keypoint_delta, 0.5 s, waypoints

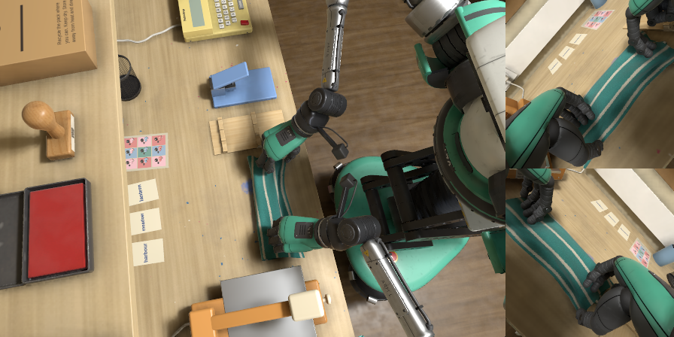R 66 864 334, -1 100 -1, -91 -1 -41, 34, tips 15 22 124, 23 71 125, 6 71 125, -10 41 63, -21 39 59. L 91 864 157, -1 100 0, 99 1 -13, 34, tips 15 -22 124, 21 -71 125, 4 -70 124, -12 -72 122, -28 -74 109. Base. Camera 1651, 0 94 35, 100 0 0

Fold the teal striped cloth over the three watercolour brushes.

R515473502505500502497501499t500500500i500501500m500500500r500500503l500500501 L513463502507500498498500500t500500500i501500501m500499501r500500500l500500500 B500500500
